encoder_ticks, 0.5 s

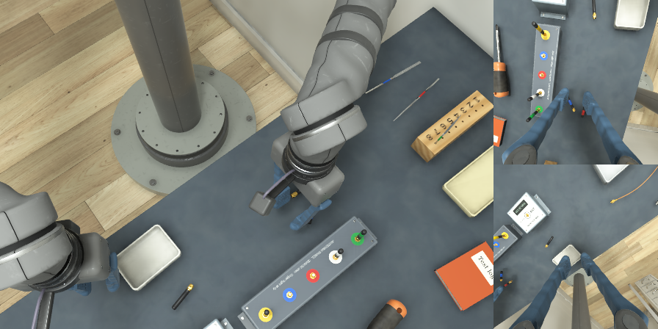R joints 66 36 -49 78 119 -141 105, 620 -305 156, 0 0 -100, -34 -94 0, 22. L joints 69 8 -65 64 97 -109 3, 647 -4 89, 10 -13 -99, -99 -15 -8, 30. Camera 801 -167 821, -33 18 -93, 48 88 0
2795,2463,1489,2935,3400,446,3239,22,2832,2137,1308,2779,3155,807,2080,30

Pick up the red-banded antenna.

2796,2463,1488,2935,3400,446,3239,21,2814,2167,1256,2821,3213,719,2131,30
